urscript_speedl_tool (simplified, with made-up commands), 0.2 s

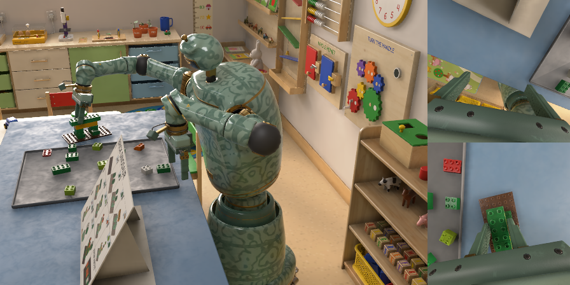R -576 808 1943, -21 97 -14, -53 1 85, 35. L -114 729 1361, 0 100 0, -39 0 92, 110. Base. Camera 893, 0 43 90, 100 0 0

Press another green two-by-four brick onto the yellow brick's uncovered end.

right: speedl(in_tool([0.002, 0.000, -0.002, 0.00, 0.00, 0.00]), a=5)
right: rq_move(152)
left: speedl(in_tool([0.000, 0.000, 0.000, 0.00, 0.00, 0.00]), a=5)
left: rq_move(0)
set_base([0.000, 0.000, 0.00])
